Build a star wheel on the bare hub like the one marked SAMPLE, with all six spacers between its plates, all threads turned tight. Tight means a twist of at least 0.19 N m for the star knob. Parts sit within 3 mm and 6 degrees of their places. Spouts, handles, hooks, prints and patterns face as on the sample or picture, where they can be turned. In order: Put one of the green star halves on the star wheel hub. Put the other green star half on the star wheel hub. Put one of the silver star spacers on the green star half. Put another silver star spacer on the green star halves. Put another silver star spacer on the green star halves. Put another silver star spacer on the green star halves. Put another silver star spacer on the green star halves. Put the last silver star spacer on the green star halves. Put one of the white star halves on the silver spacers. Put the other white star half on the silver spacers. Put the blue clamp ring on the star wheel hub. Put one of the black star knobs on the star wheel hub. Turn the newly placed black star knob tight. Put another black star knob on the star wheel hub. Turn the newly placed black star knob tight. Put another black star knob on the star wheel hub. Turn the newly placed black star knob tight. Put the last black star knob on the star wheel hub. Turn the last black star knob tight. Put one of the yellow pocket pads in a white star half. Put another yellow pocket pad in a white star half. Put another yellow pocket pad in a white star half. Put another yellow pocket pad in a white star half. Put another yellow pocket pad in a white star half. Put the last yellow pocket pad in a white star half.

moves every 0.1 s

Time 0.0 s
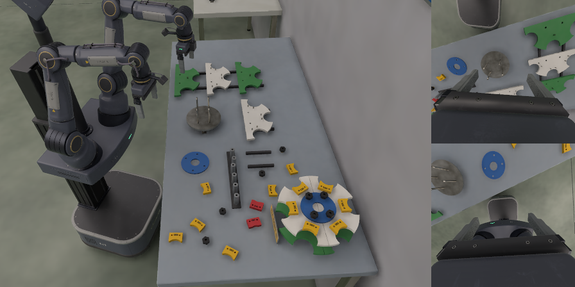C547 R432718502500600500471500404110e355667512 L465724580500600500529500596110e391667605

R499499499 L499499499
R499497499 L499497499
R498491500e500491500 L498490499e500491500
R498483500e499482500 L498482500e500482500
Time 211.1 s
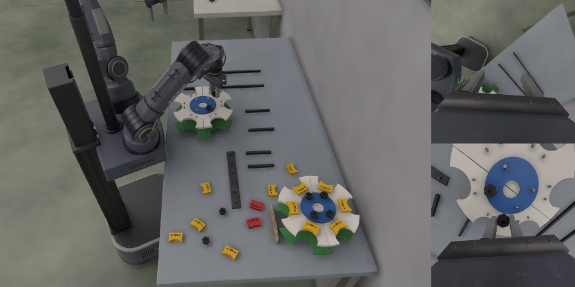C547 R494760571500600500427500568026e479664504 L427705655500600500566500576081e366646606

R477506514500479500500
R489509506500490500500
R497507501
R500502498
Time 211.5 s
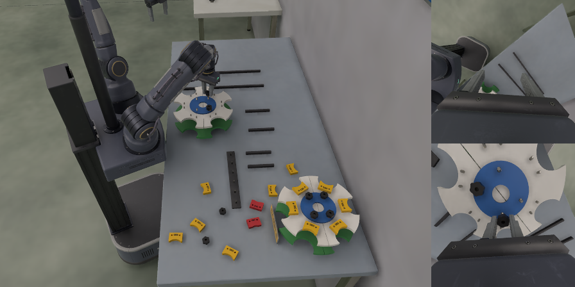C547 R487763575499600500414500551026e480666507 L427705655500600500566500576081e366646606

hold
hold
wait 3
R500500498
hold
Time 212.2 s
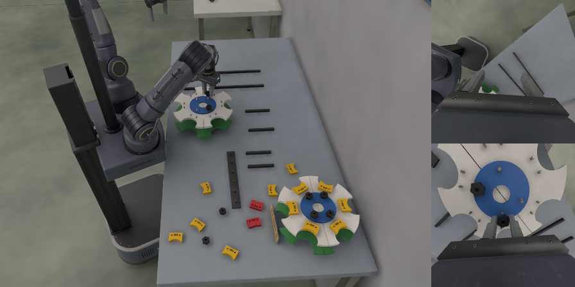C547 R488764575499600500414500552026e480666507 L427705655500600500566500576081e366646606

hold
hold
R499500499
R499502499
R499504499
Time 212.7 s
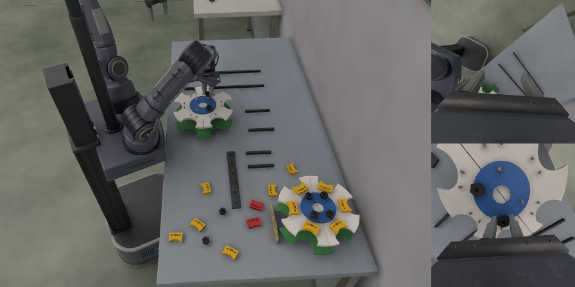C547 R488764575499600500414500552026e480666507 L427705655500600500566500576081e366646606

R499505499
R499505499
R499505499
R500505499501500500500
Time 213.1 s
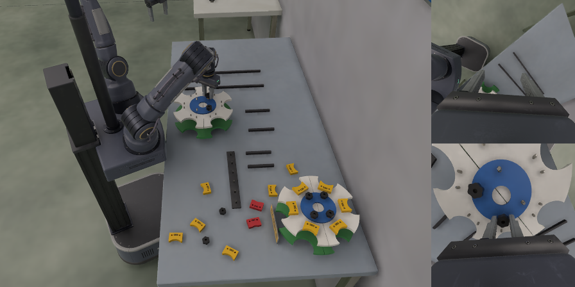C547 R488767575499600500414500552026e481667508 L427705655500600500566500576081e366646606

R500505499
R499503499
R499499499
hold
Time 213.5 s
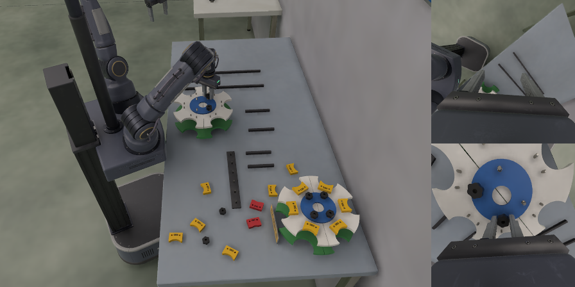C547 R488767575499600500414500552026e481667508 L427705655500600500566500576081e366646606

hold
hold
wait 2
R499499499500524500500
R499499500500549500500
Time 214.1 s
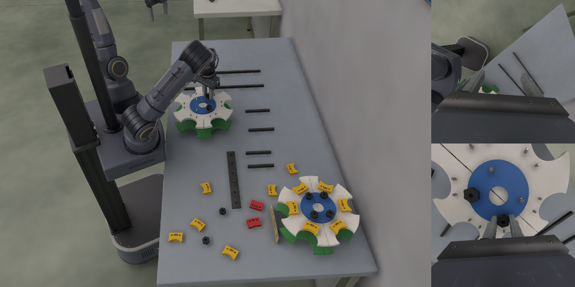C547 R488767575500600500430500571026e480666509 L427705655500600500566500576081e366646606

R499499500500558500500
R499499500501560500500
R499499500500559500500
R499500500500559500500
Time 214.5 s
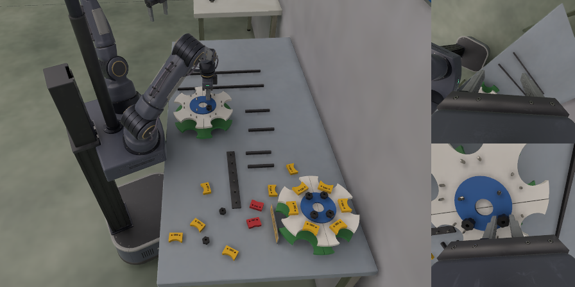C547 R488767575500600500511500599026e474662513 L427705655500600500566500576081e366646606

R499499501501559500500
R499499501500559500500
R499499501500558500500
R499499501501556500500e482494513
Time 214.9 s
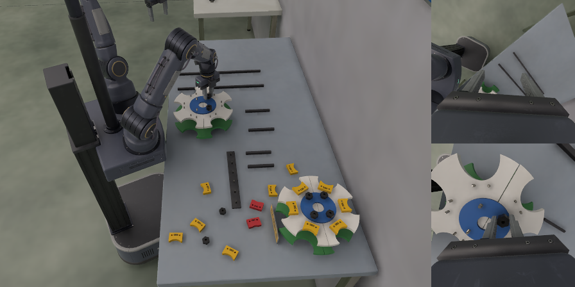C547 R488767575500600500584500554026e467659517 L427705655500600500566500576081e366646606

R500499501501542500500
R500499501500527500500
R500499501501521500500
R500499501501519500500
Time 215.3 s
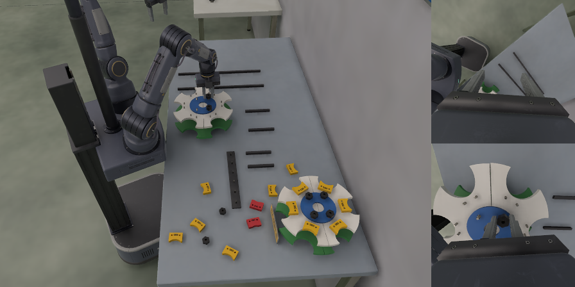C547 R488767575500600500599500513026e463658521 L427705655500600500566500576081e366646606

R500499501500519500500
R500499501501522500500
R500500501501535500500
R500500500500550500500
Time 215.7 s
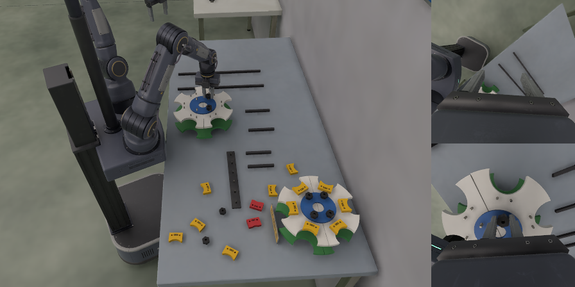C547 R488767575500600500595500468026e459657523 L427705655500600500566500576081e366646606

R500500500500558500500
R501500500500558500500
R501500500500558500500
R501500500500559500500
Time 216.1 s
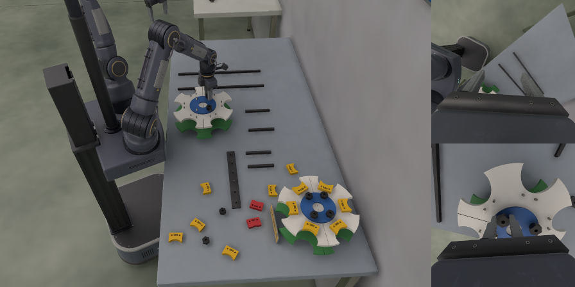C547 R488768575500600499535499406026e452657529 L427705655500600500566500576081e366646606

R500500499500558500500e479502517
R500500499500559500500
R500500499500558500500
R500500499500559500500
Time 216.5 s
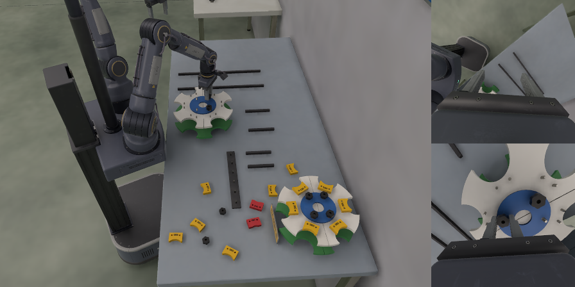C547 R488768575499600499449499414026e443658536 L427705655500600500566500576081e366646606

R500500499500558500500
R500500499500559500500
R499500499500559500500
R499500499500559500510
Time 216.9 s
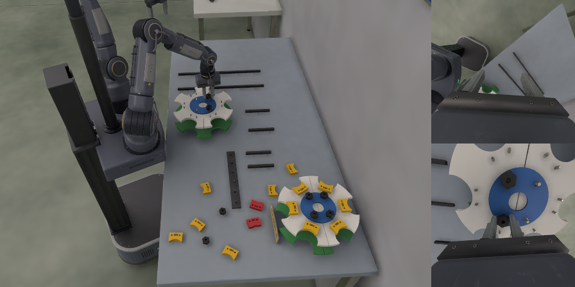C547 R488768575499600500401499485026e435661543 L427705655500600500566500576081e366646606

R499500499500558500500
R499500499500555500500e480514517
R499500499500534500500
hold
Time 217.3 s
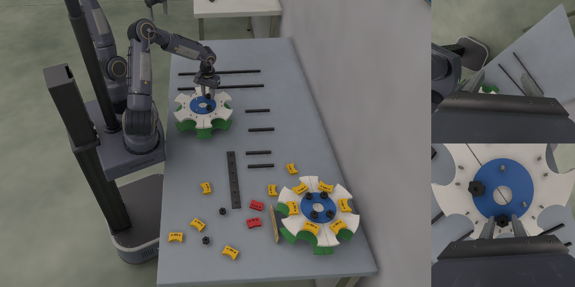C547 R487768575499600500412499547036e428666549 L427705655500600500566500576081e366646606

R500499498500502500500
hold
hold
hold
R500500498500475500500
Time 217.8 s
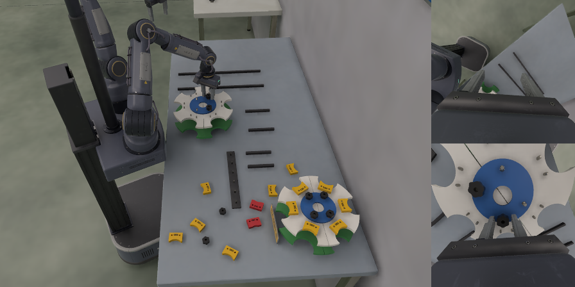C547 R488768575499600500412500548036e428666549 L427705655500600500566500576081e366646606

R500500498500450500500
R501499499500441500500
R500499499500442500500
R500499499500442500500
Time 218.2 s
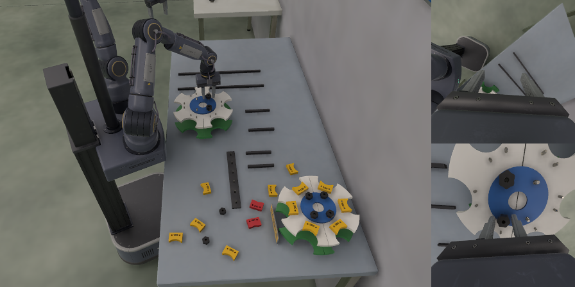C547 R488768575499600499405499469036e435661542 L427705655500600500566500576081e366646606

R500499499501440500500
R500499499501440500500
R500500499500440500500
R500500499500442500500e517497488
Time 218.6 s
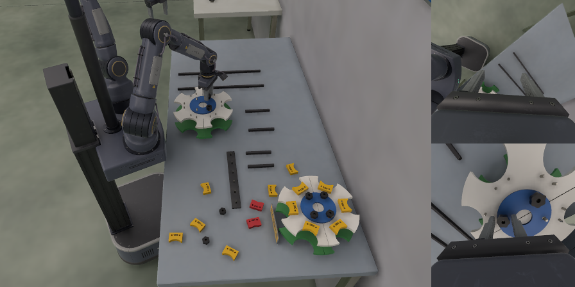C547 R488768575500600500465499406036e444658535 L427705655500600500566500576081e366646606

R500499500500441500500
R499499499500441500500
R500499499500441500500
R499499499500442500500
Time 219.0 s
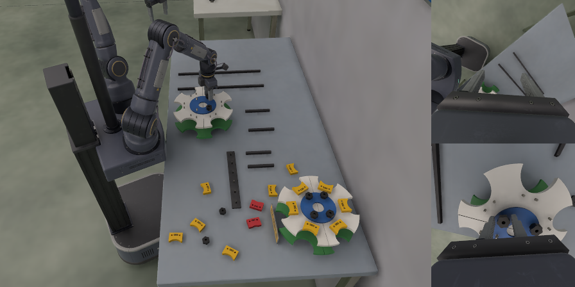C547 R488768575500600500553500415036e452657529 L427705655500600500566500576081e366646606

R499500499500442500500
R499500499500442500500
R499499499500441500500
R499499499500440500500
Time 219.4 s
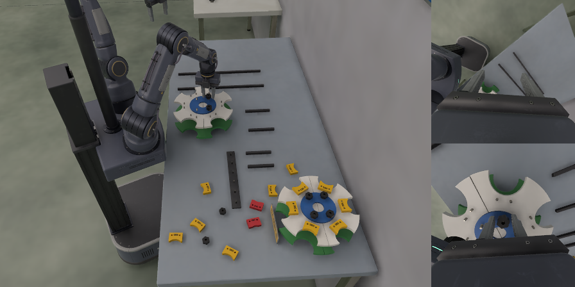C547 R488768575500600500599500488036e461658522 L427705655500600500566500576081e366646606

R499500499500441500500
R499499499501440500500
R499499498501442500500e514504489
R499499498500441499500
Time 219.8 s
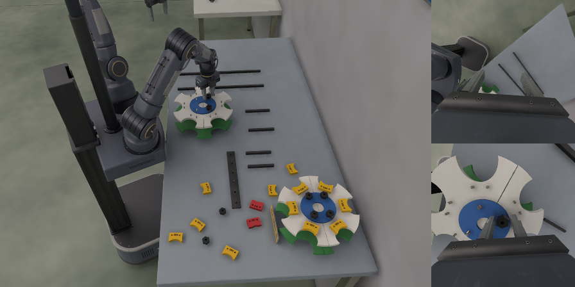C547 R488768575500600500572500569036e468660517 L427705655500600500566500576081e366646606

R498500498500440499500
R499500498500442500500
R499500498500441500500
R500499499500441500500
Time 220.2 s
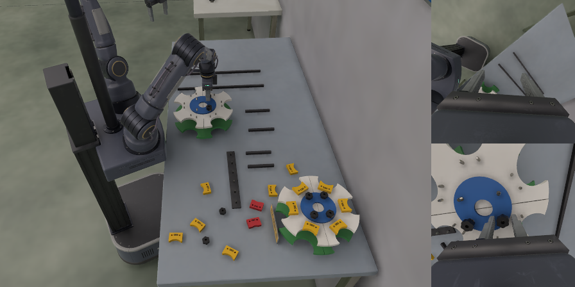C547 R487768575500600500490500599036e475663512 L427705655500600500566500576081e366646606

R500499498500442500478
R500500498500442500500
R499500498500445500500
R499499499500466500500
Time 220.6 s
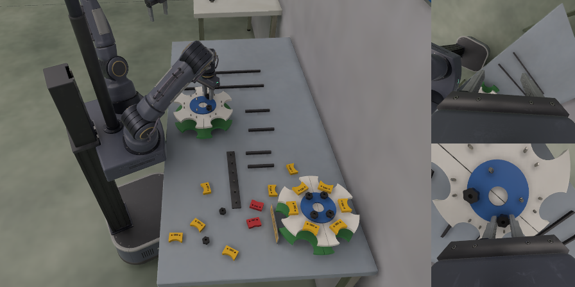C547 R488768575500600500418500557027e481667508 L427705655500600500566500576081e366646606

R499499499501487500500
hold
hold
hold
hold
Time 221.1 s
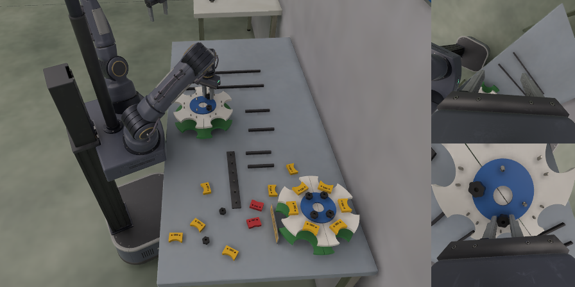C547 R488768575500600500412500547026e482668508 L427705655500600500566500576081e366646606

R499499499500525500500
R499499500500550500500
R499499500500558500500
R499499500500559500500
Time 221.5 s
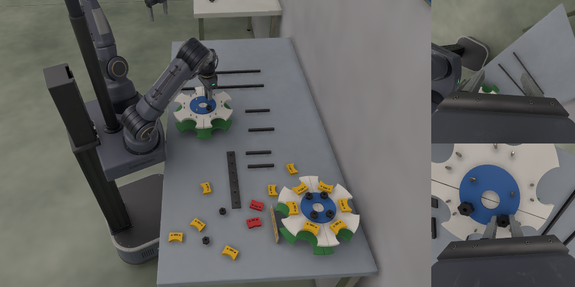C547 R488768575500600500463500593026e478665510 L427705655500600500566500576081e366646606

R499499500500559500500e483490512
R499499500501559500500
R499499501501558500500
R499499501500559501500
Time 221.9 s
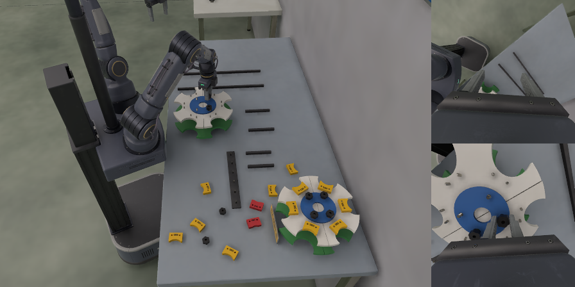C547 R488768575500600500550500587026e471661515 L427705655500600500566500576081e366646606

R499499501501560500500
R500499501501559500500
R500499501501559500500
R500499501501559500500e481496514
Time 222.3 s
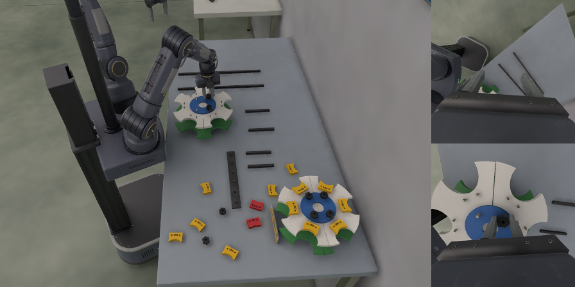C547 R488768575500600500599500515026e464658520 L427705655500600500566500576081e366646606

R500500500501560500500
R500500500501559500500
R500500500500559500500
R501500500500558500500
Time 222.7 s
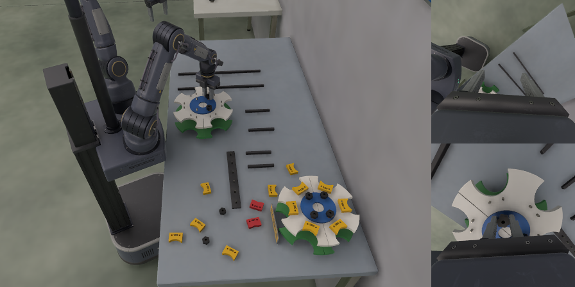C547 R488768575500600499573500432026e456657526 L427705655500600500566500576081e366646606

R501500500500559500500
R501500499500559500500
R500500499500560500500
R500500499500559500500
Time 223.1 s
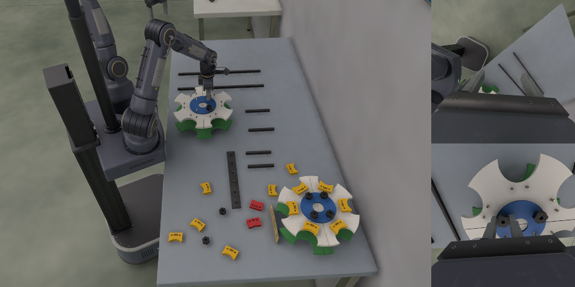C547 R488768575500600499492499400026e448657532 L427705655500600500566500576081e366646606

R500500499500559500500e478504518
R500500499500558500500
R500500499500558499500
R500500499500558499500
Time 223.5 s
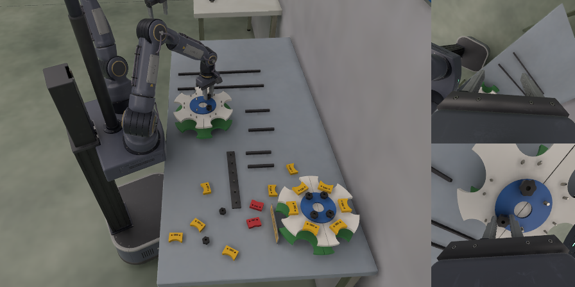C547 R488768575499600500417499444026e439659539 L427705655500600500566500576081e366646606

R499500499500560500500
R499500499500559500510
R499500499500559500500
R499500499500555500500
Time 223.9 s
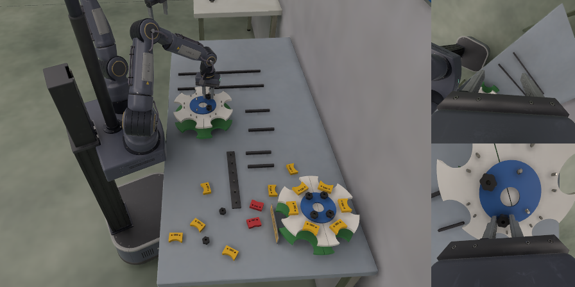C547 R488768575499600501404499529031e431664546 L427705655500600500566500576081e366646606

R499500499500535500500
R499500498499511500500
hold
hold
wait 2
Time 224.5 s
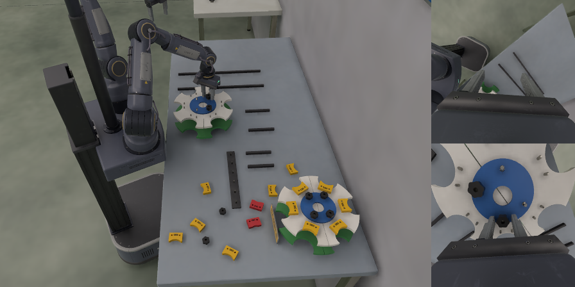C547 R487768575499600500412500547036e428666549 L427705655500600500566500576081e366646606

R500499499501475500500
R500499498501450500500e514490488
R501499498500442500500
R500500499500441500500
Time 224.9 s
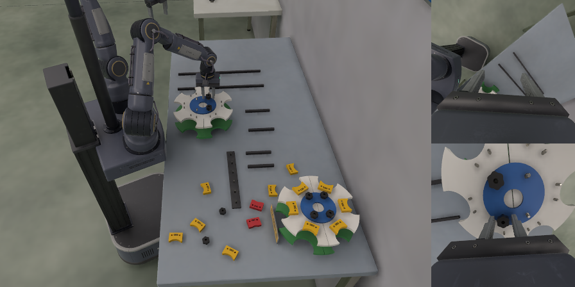C547 R488768575499600500400499490036e433662545 L427705655500600500566500576081e366646606

R500499499500441500500
R500499499500442500500
R500499499500441500500
R500499499501442500500
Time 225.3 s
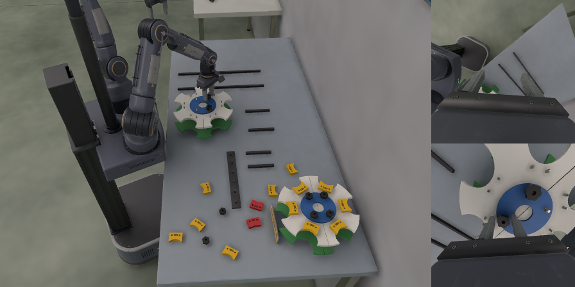C547 R488768575500600499445499416036e442659537 L427705655500600500566500576081e366646606

R500499499500441500500
R500499499500442500500
R500499500500441500500
R499500499500440500500
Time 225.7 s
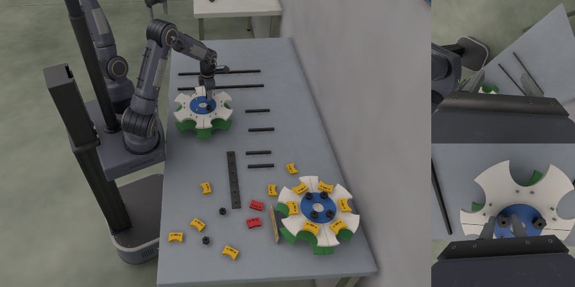C547 R488768575500600499532499405036e451657530 L427705655500600500566500576081e366646606

R499500499500442500500
R499499499500442500500
R499499499500442500500
R499499499500442500500e515503489
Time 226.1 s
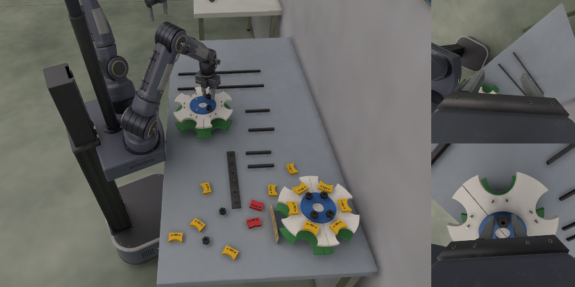C547 R488768575501600500594499466036e459657524 L427705655500600500566500576081e366646606

R499500499500441500500
R498500499500441500500
R499499499500442500500
R499499499500441500500
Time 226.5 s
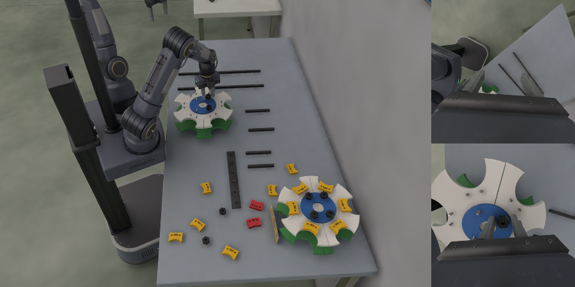C547 R488768575500600500585500552036e466659519 L427705655500600500566500576081e366646606

R499499498500441500500
R499499498500440500500
R499500498501441500500
R499500498500441500500
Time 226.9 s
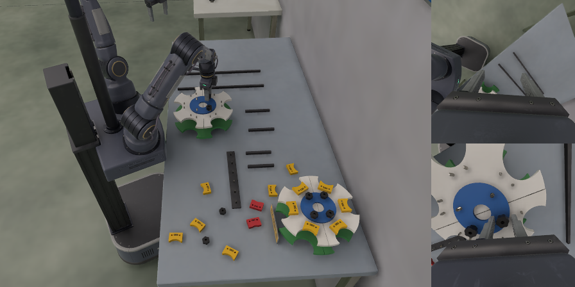C547 R487768575500600500512500599036e474662513 L427705655500600500566500576081e366646606

R500499498500441500500
R500499499500440500478e514509492
R500500498500441500500
R499500498500444500500
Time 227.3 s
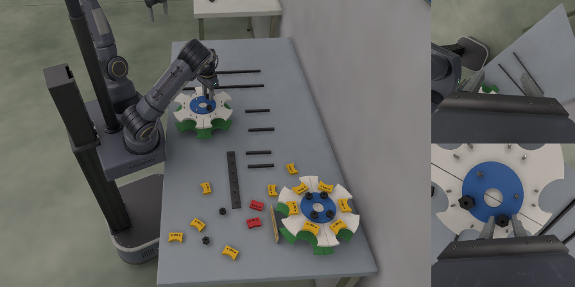C547 R488768575500600500430500571036e480667509 L427705655500600500566500576081e366646606

R499500499500466500500
R499499499
hold
hold
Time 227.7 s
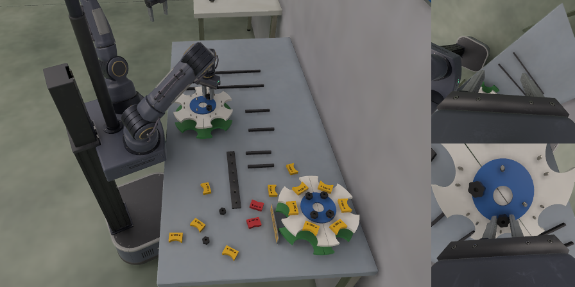C547 R488768575500600500412500547027e482668508 L427705655500600500566500576081e366646606

hold
hold
R499499499501525500500
R499500500501550500500
R499500500501559500500
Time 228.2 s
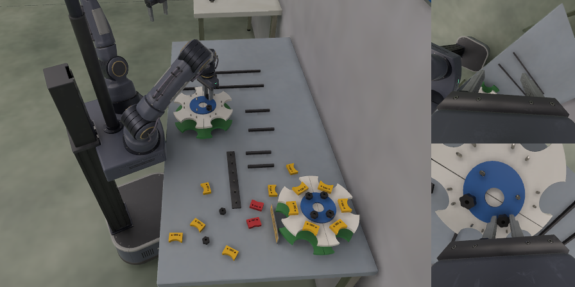C547 R488768575500600500444500583027e480666510 L427705655500600500566500576081e366646606

R499500500501558500500
R499500500501558500500
R499500500501559500500
R499500501501559500500
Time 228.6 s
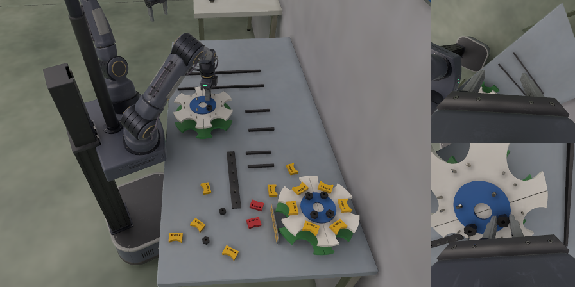C547 R488768575500600500530500595027e473662514 L427705655500600500566500576081e366646606

R499500501501559500500e482492513
R499500501501558500500
R500500501501559500500
R500500501501559500500
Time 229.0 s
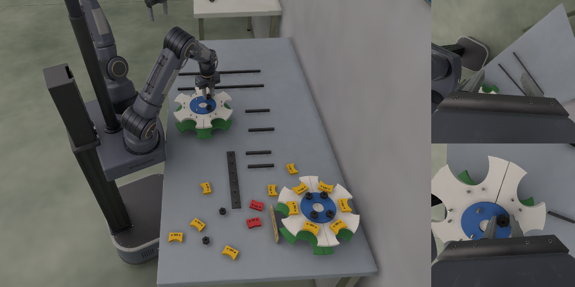C547 R488768575500600500593500537027e466659519 L427705655500600500566500576081e366646606

R500500501500560500500
R500500501500560500500
R500500500500559500500
R500500500500560500500
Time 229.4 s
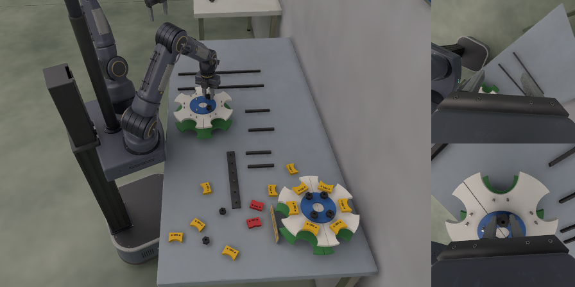C547 R488768575500600500587500450027e459657524 L427705655500600500566500576081e366646606

R501500500500560500500e479499517
R501500500500559500500
R501500499500559500500
R500500499500560500500
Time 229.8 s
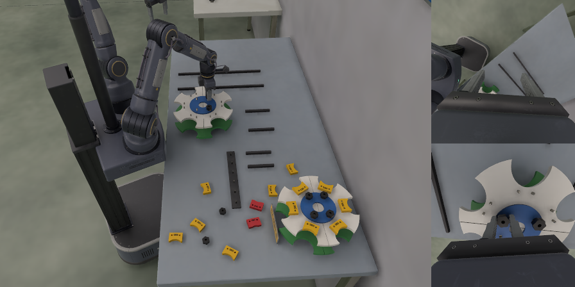C547 R488768575500600499515499401027e450657531 L427705655500600500566500576081e366646606

R500500499500559500500
R500500499500559500500
R500500499500558500500
R500500499500559500500
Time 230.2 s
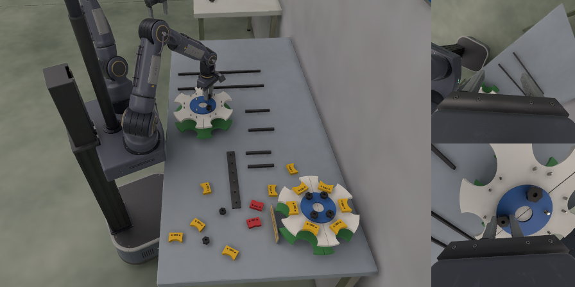C547 R488768575500600500433499426027e442659537 L427705655500600500566500576081e366646606

R500500499500559500500
R499500499500560500500
R499500499500559500510
R499500499500558500500e479514519
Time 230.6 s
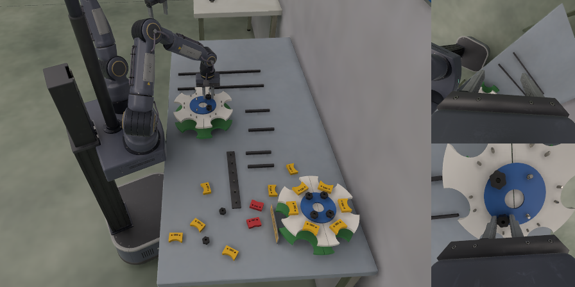C547 R488768575500600500400500508027e433662544 L427705655500600500566500576081e366646606

R499500499500554500500
R499500499500534500500
R499500499500513500500
hold
